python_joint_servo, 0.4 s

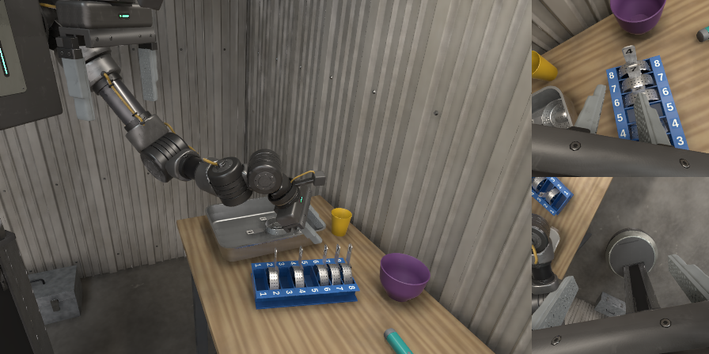R joints 130 -3 -105 94 -70 38 -172, 457 19 495, 0 0 -100, 0 -100 0, 110. L joints 32 10 -25 75 41 -74 -18, 693 328 154, 54 34 -77, 13 -94 -32, 36. Torso joints 937. Camera 816 -342 616, -32 84 -44, 92 38 4
right.servo_j([2.263, -0.044, -1.831, 1.633, -1.229, 0.672, -3.010])
right.gripper.move(0.110)
left.servo_j([0.559, 0.166, -0.440, 1.317, 0.714, -1.286, -0.316])
left.gripper.move(0.036)
torso.move(0.937)

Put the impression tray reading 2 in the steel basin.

right.servo_j([2.263, -0.045, -1.830, 1.632, -1.229, 0.672, -3.010])
left.servo_j([0.626, 0.025, -0.270, 1.192, 0.812, -1.152, -0.069])
